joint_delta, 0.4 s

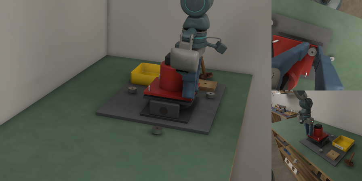R joints -18 34 113 0 32 2, 505 151 89, 0 0 -100, -27 96 0, 24. Torso joints 256. Camera 40 1086 488, 53 -77 -36, -82 -58 4

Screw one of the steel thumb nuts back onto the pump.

R501509481503509981476
